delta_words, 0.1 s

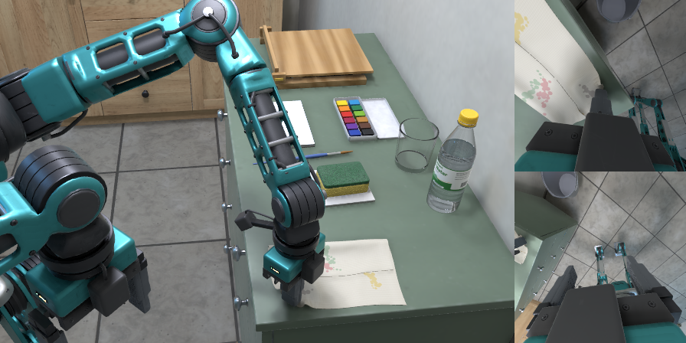R -166 525 353, 0 100 0, -62 0 -78, 94. L 63 738 564, 0 100 0, -65 0 -76, 0. Camera 1571, 1 64 77, 100 -1 0

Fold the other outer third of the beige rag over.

R right 0 L right 1 up 1 away 1 ccw 1
